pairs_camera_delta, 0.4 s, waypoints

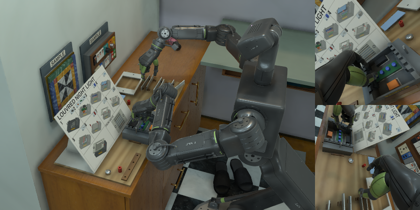R -40 -143 1902, -1 80 60, -77 37 -52, 36, tips 15 11 124, 15 82 126, 6 43 74, -10 40 66, -22 39 59. L -75 74 1717, -12 82 55, 94 28 -21, 10, tips 31 -36 124, 14 -78 127, 6 -44 82, -10 -40 68, -22 -39 59. Base. Camera 1181, 2 -80 -61

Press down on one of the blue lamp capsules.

R: position x=+0 y=+0 z=+0 rotation rx=+0.2 ry=-0.5 rz=-0.4 grip=+1 thumb thumb_x=+0 thumb_y=+0 thumb_z=+0 index index_x=+0 index_y=+0 index_z=+0 middle middle_x=+0 middle_y=+0 middle_z=-1 ring ring_x=+0 ring_y=+0 ring_z=-1 little little_x=+0 little_y=+0 little_z=+0 | L: position x=+0 y=+0 z=+0 grip=+14 thumb thumb_x=+25 thumb_y=-70 thumb_z=-52 index index_x=+12 index_y=-61 index_z=-25 middle middle_x=-2 middle_y=-104 middle_z=+26 ring ring_x=-8 ring_y=-105 ring_z=+29 little little_x=-20 little_y=-79 little_z=+30 | base forward=+0 left=+0 turn_left=+0.0
